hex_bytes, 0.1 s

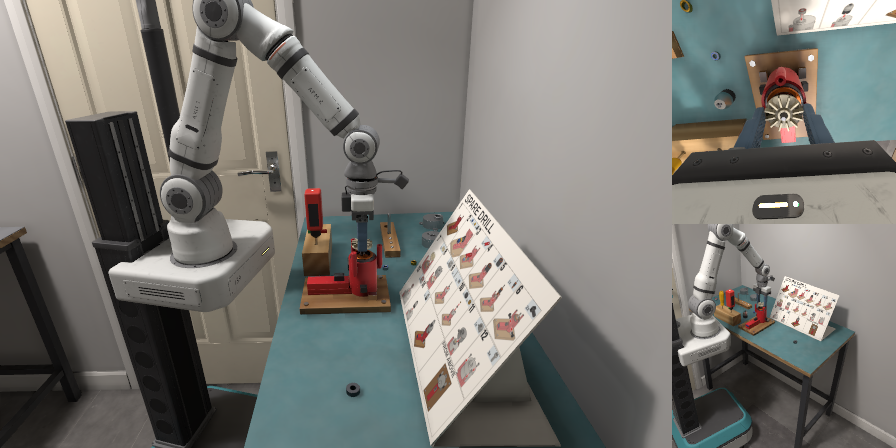R 38 411 853, -3 100 0, -3 0 -100, 47. Camera 564, -2 39 92, 100 5 0

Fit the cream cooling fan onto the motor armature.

80B805824800800800A55
